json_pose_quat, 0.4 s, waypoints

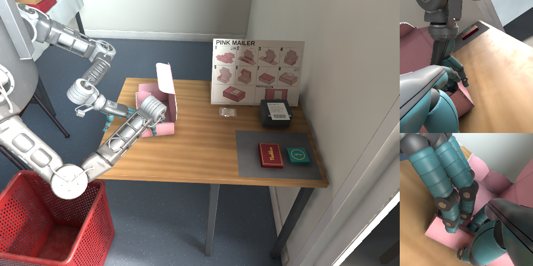R 494 -82 25, 0 -6 -100, 13 99 -5, 7, tips 15 37 124, 21 59 125, 4 61 125, -13 62 122. L 374 -79 59, 14 -2 -99, -98 12 -14, 96, tips 15 31 112, 21 -124 112, 5 -126 112, -12 -125 109. Base. Camera 489 -960 861, 16 70 -70, 98 -20 2
{"right": {"position": [0.494, -0.082, 0.025], "rotation": [0.001, 0.064, 0.998, -0.028], "gripper": 0.007, "thumb": [0.015, 0.037, 0.124], "index": [0.021, 0.059, 0.125], "middle": [0.004, 0.061, 0.125], "ring": [-0.013, 0.062, 0.122]}, "left": {"position": [0.374, -0.079, 0.059], "rotation": [0.048, -0.661, 0.747, -0.053], "gripper": 0.096, "thumb": [0.015, 0.031, 0.112], "index": [0.021, -0.124, 0.112], "middle": [0.005, -0.126, 0.112], "ring": [-0.012, -0.125, 0.109]}, "base": [0.000, 0.000, 0.000]}

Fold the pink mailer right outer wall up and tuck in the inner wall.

{"right": {"position": [0.493, -0.081, 0.025], "rotation": [0.000, 0.065, 0.998, -0.028], "gripper": 0.000, "thumb": [0.014, 0.042, 0.123], "index": [0.020, 0.059, 0.125], "middle": [0.004, 0.059, 0.124], "ring": [-0.012, 0.061, 0.122]}, "left": {"position": [0.366, -0.073, 0.043], "rotation": [0.019, -0.660, 0.751, -0.015], "index": [0.021, -0.124, 0.113], "middle": [0.005, -0.097, 0.121]}, "base": [0.000, 0.000, 0.001]}
